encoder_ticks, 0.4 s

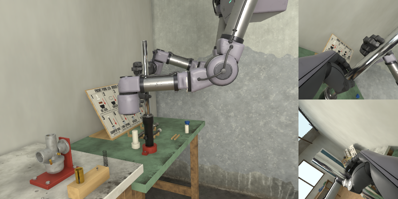R joints 2 0 108 84 -76 21, 428 -8 391, -37 93 0, 93 37 0, 22, tips 14 28 124, 22 65 125, 5 65 125, -12 41 57, -27 38 53. L joints 13 -1 75 84 -87 -8, 430 4 262, -56 -82 -14, -82 57 -3, 24, tips 15 -27 124, 22 -66 126, 5 -66 126, -12 -64 121, -31 -60 109. Torso joints 598. Base. Camera 276 940 415, 14 -97 -18, -99 -13 -6
2071,2046,3279,3007,1183,2287,22,14,28,124,22,65,125,5,65,125,-12,41,57,-27,38,53,2200,2042,2901,3006,1061,1963,24,15,-27,124,22,-66,126,5,-66,126,-12,-64,121,-31,-60,109,598,0,0,2048

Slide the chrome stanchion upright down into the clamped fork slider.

2072,2046,3278,3008,1184,2285,7,23,80,90,19,33,110,5,37,109,-11,41,57,-27,39,51,2200,2042,2903,3006,1060,1965,29,15,-24,123,22,-70,125,5,-70,125,-12,-68,121,-31,-64,109,599,0,0,2048
